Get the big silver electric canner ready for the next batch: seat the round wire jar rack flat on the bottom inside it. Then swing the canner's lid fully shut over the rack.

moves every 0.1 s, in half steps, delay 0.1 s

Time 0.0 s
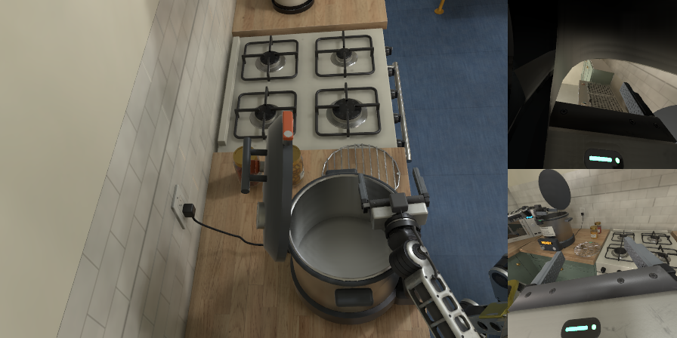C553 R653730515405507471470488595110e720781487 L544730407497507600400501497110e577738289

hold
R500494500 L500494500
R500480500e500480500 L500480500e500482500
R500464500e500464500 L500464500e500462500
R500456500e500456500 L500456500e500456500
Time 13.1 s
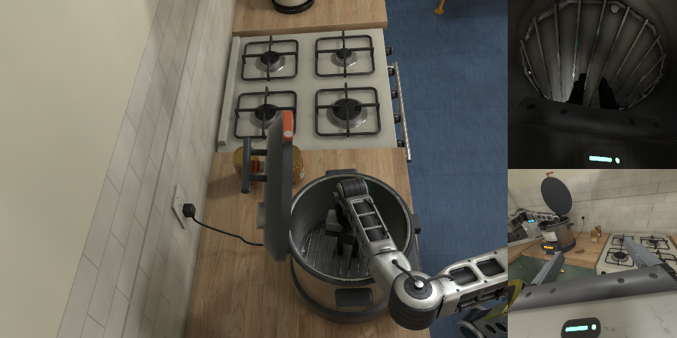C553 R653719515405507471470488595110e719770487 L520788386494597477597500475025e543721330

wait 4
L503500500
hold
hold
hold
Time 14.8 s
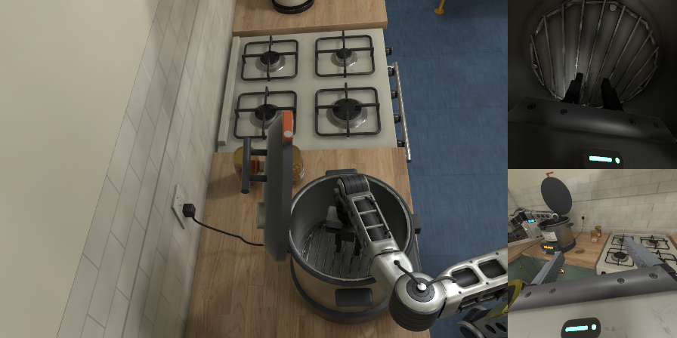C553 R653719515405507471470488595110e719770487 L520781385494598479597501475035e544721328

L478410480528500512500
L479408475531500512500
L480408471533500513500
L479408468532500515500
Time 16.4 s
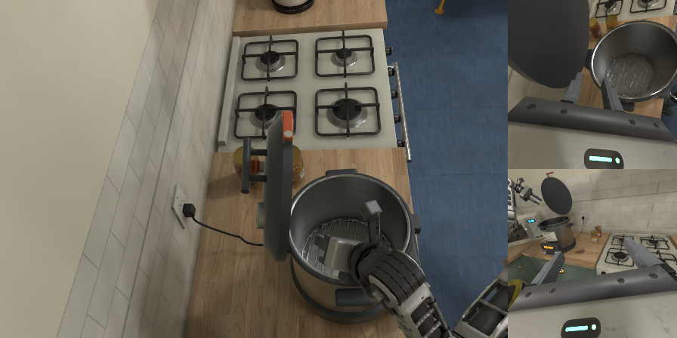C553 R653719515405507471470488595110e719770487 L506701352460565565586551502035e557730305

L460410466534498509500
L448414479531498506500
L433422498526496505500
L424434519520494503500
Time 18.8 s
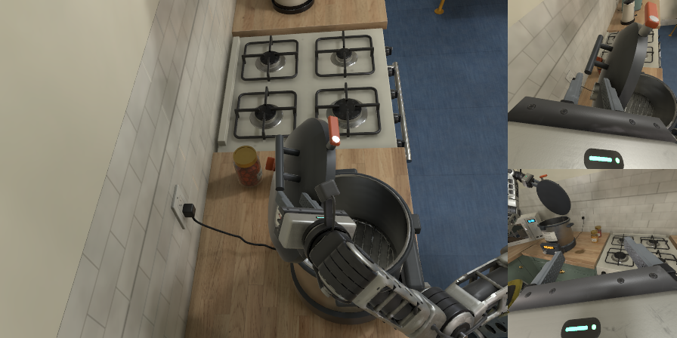C553 R653718515405507471470488595110e719770487 L492676362467544583589545511035e550711319

L480504528488508498500
L480512535488508496500
L485514532490506497500
L489514527493504499500
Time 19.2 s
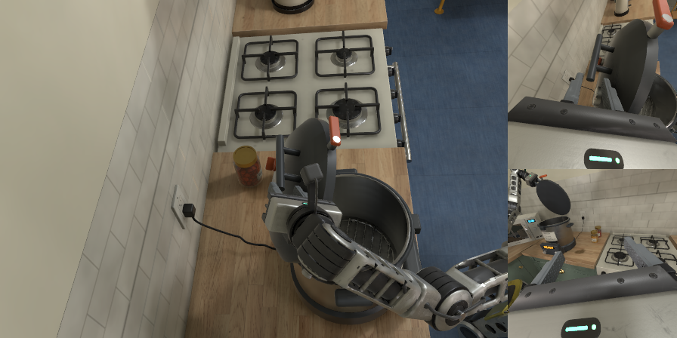C553 R653719515405507471470488595110e719770487 L488679369473552581590543502035e549705326

L491514524496502499500
L492510519498502499500
L497506510
L499502504
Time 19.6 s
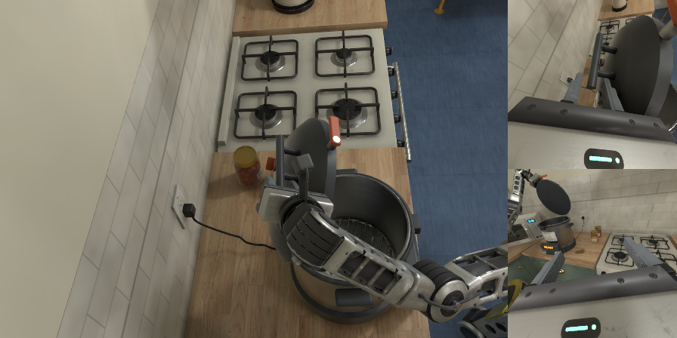C553 R653718515405507471470488595110e719770487 L486681372475554580590543499035e548705328

hold
hold
L502496504499500502476
hold
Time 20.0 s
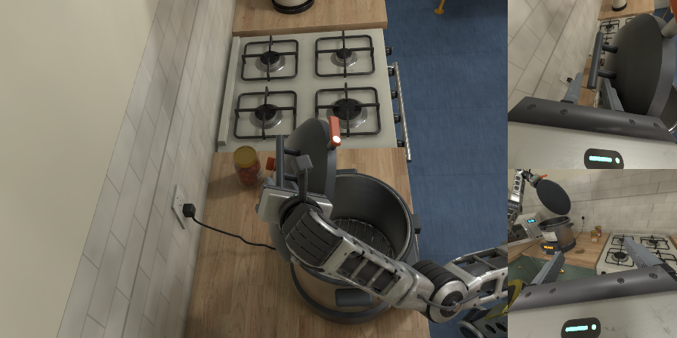C553 R653718515405507471470488595110e719770487 L486681372475555580590543499023e548705328

hold
hold
L503498505
L518498506504500498500
L535498507505502497500
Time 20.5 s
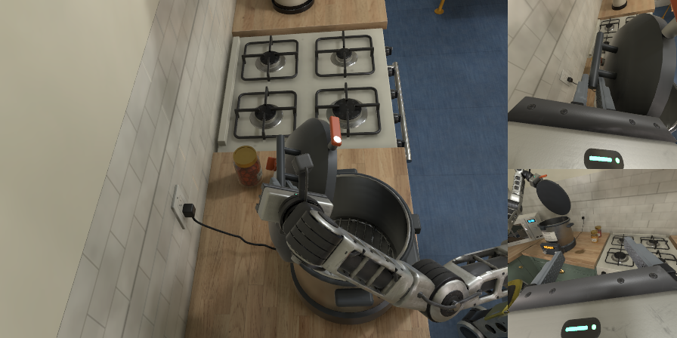C553 R653718515405507471470488595110e719770487 L486681372475555580590543499016e548705328

L552502508509504495500
L565506508512506494500
L572510509515506494500
L572514509515506494500
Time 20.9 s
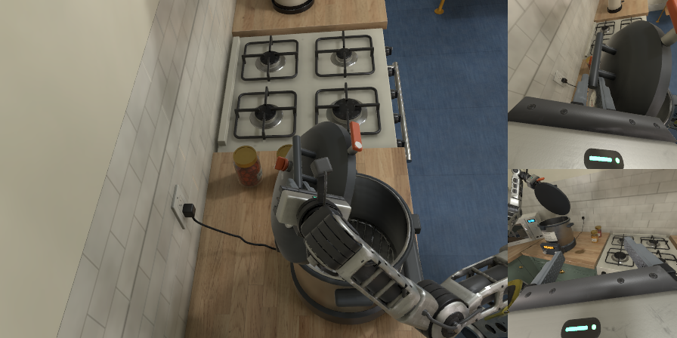C553 R653718515405507471470488595110e719770487 L495683372477553582591542498016e549713321

L569516509514506498500
L568520508513504500500
L567524509514506501500
L564528510513506503500
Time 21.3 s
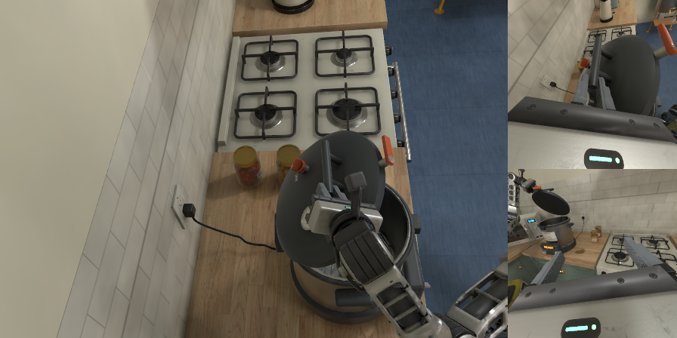C553 R653718515405507471470488595110e719770487 L509689372481547586591540499016e553725310

L562532508512504504500
L559536509513504506500e541556461
L555540508515506507500
L551542507514506508500
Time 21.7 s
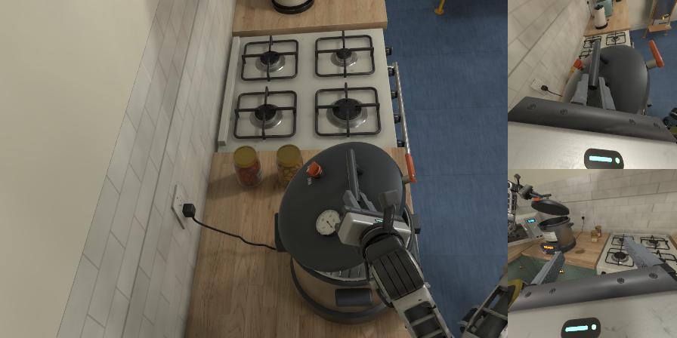C553 R653718515405507471470488595110e720770487 L521697372482540590590544499016e561736300

L548546507513506510500
L545548508511506511500
L539548508512506514500
L533544506510506513500
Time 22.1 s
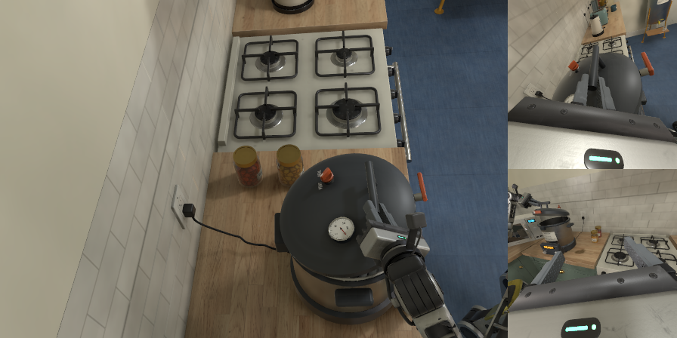C553 R653718515405507471470488595110e720770487 L531708372483531594586551498016e572748293

L527536508510504510505
L519526508507504508500e526538500
L515518507506504505500
L512512507505502504500
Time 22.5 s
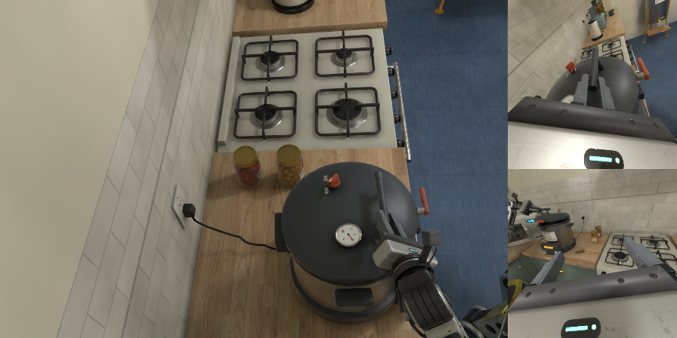C553 R653718515405507471470488595110e719770487 L536717372484525595581559498016e582759292

L509508507505502504500
L509504507
L508504506503502502500
L508504506
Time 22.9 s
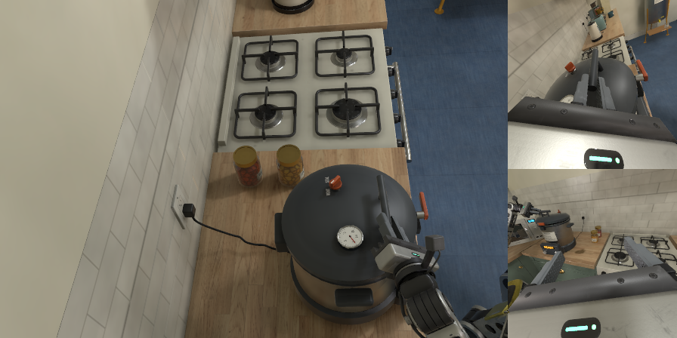C553 R653718515405507471470488595110e720770487 L536719372483523596579561499016e583761292

L508502506504502501500
L508502506504502501500
L508502506
L507500508503502502500
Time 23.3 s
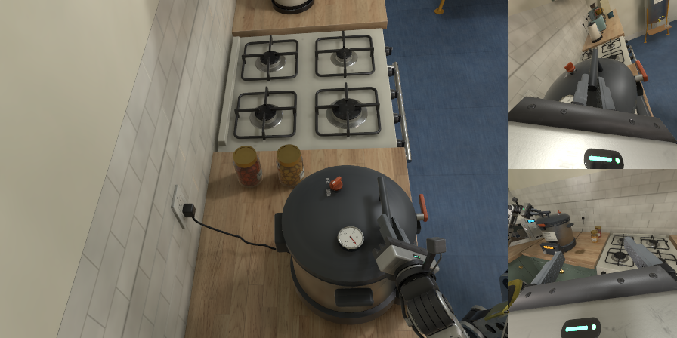C553 R653718515405507471470488595110e720770487 L537720372484522596578562499016e585762292

hold
hold
L502500501500500500500
hold
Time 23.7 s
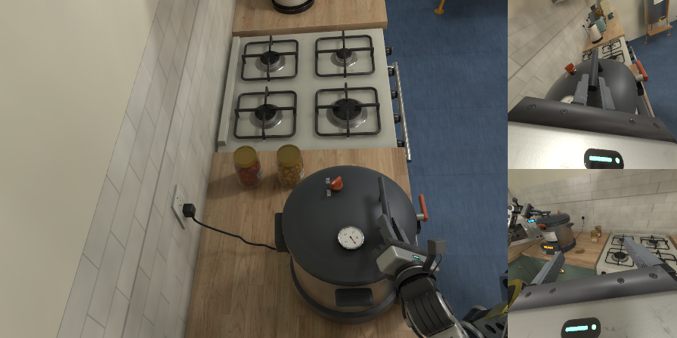C553 R653718515405507471470488595110e720770487 L537720372484521596578563499016e585763292

hold
hold
L500500500
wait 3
L500500500500500500519
hold
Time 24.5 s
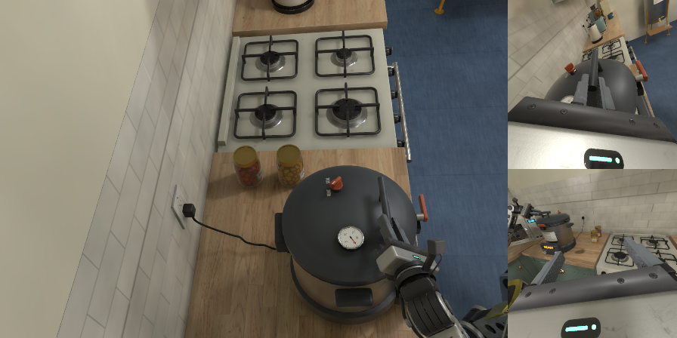C553 R653719515405507471470488595110e719770487 L537720372484522596578563499018e585763292

hold
L504496488
L512488469
L514472453
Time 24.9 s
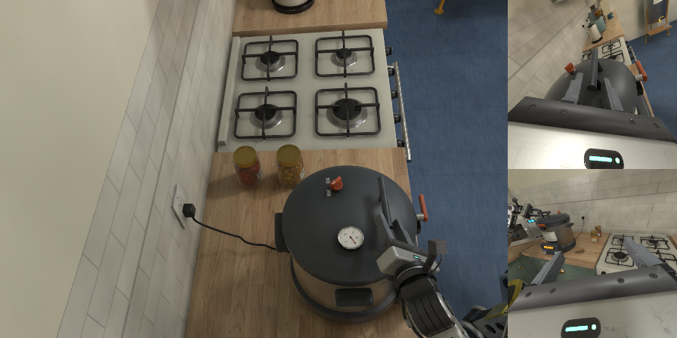C553 R653719515405507471470488595110e719770487 L538720371484522596578563499035e586763292

L512454440
L508440448
L507432462
L505436474
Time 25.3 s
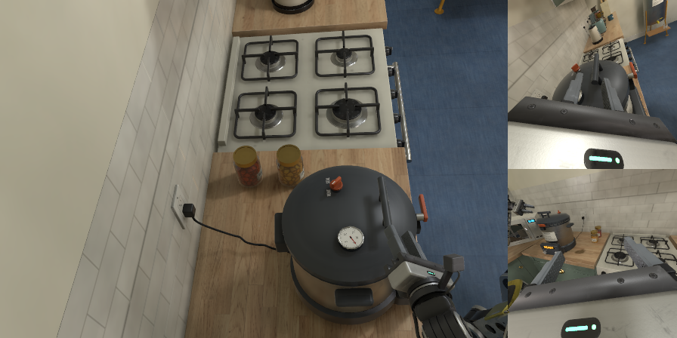C553 R653719515405507471470488595110e720770487 L540711360484522596578563499035e584760291

L503446480
L503464487
hold
L498498499503500500500
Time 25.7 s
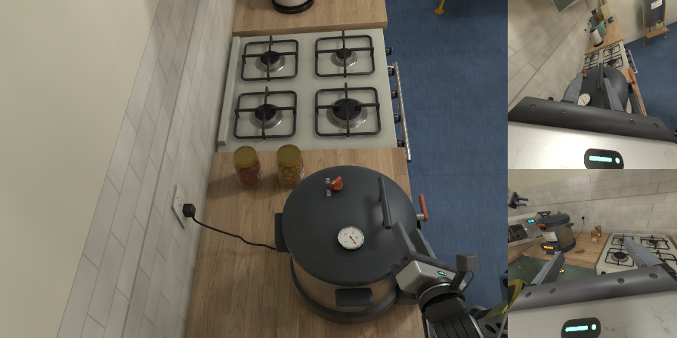C553 R653719515405507471470488595110e719770487 L541699355484522596578563499035e578753291

hold
L500500500
hold
hold
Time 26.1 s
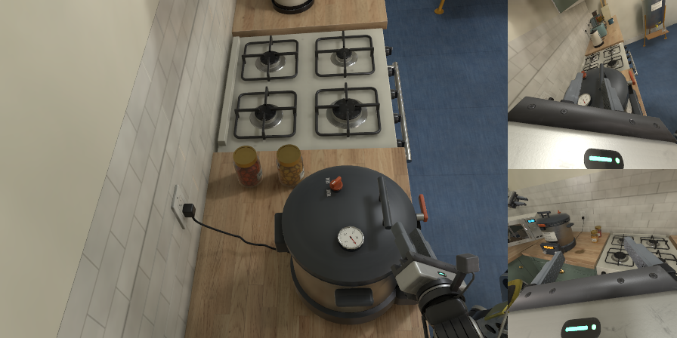C553 R653719515405507471470488595110e719770487 L541699355484521597578563499035e578753291

hold
hold
hold
hold
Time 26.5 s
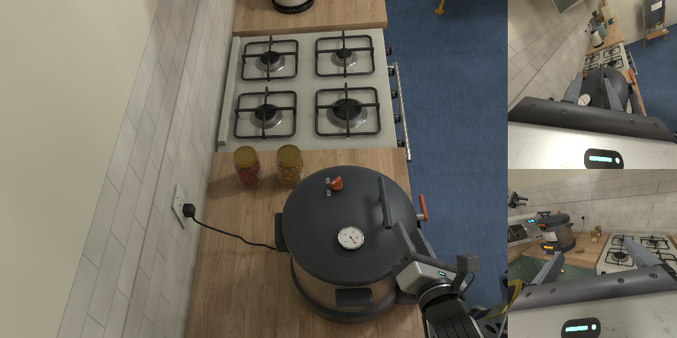C553 R653719515405507471470488595110e720770487 L541699355484521597578563500035e578753291

hold
hold
hold
hold
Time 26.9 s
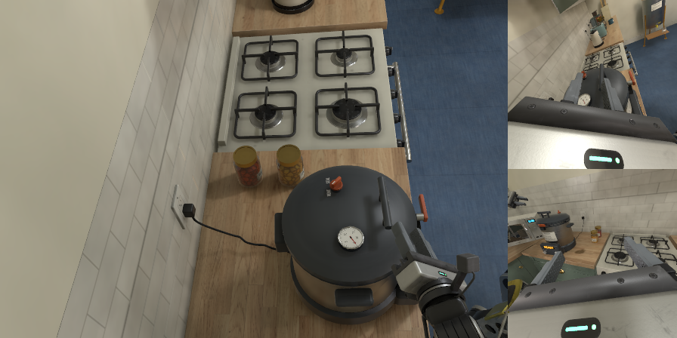C553 R653719515405507471470488595110e720770487 L541699355484521597578563500035e578753291

done
